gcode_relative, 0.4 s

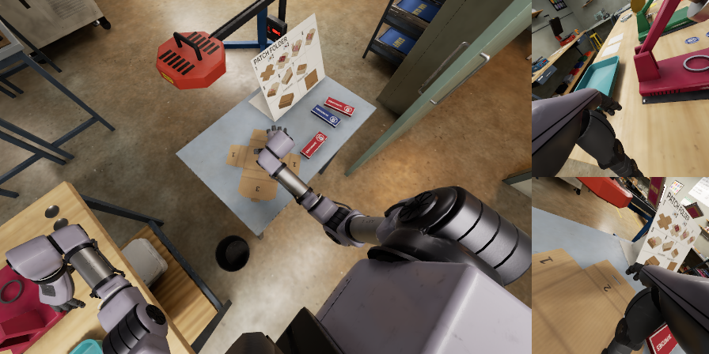R 464 -364 84, -7 3 -100, 74 -67 -7, 96, tips 15 -36 107, 29 132 105, 5 133 105, -19 133 102, -45 125 82. L 574 428 137, 15 -3 -99, 52 -85 10, 96, tips 15 12 123, 26 -105 124, 5 -106 125, -16 -106 122, -40 -102 103. Base. Camera 199 -40 839, 25 -26 -93, -72 -69 0

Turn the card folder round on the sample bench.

T1 G91 G1 X27.8 Y27.6 Z-30.0 A-3.5 B-1.1 C15.8 S96.0
